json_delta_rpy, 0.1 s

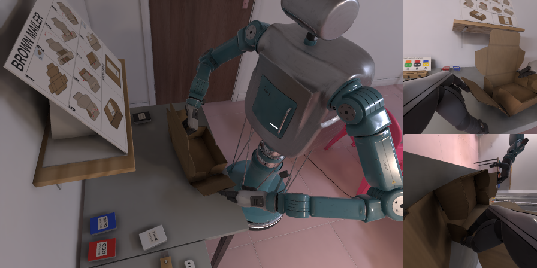R 470 -149 53, 65 -13 -75, 11 99 -8, 0, tips 17 39 124, 17 50 124, 7 45 63. L 414 183 72, -1 -73 -69, -97 16 -16, 53, tips 15 0 125, 15 -93 126, 6 -43 74. Base. Camera 776 473 822, -38 -56 -73, -87 48 9

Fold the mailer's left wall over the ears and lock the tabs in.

{"right": {"thumb": {"thumb_x": 0.0, "thumb_y": -1.0, "thumb_z": 0.0}}, "left": {"position": {"x": -3.1, "y": -7.6, "z": 2.2}, "rotation": {"roll": -0.6, "pitch": -0.5, "yaw": -1.5}}}
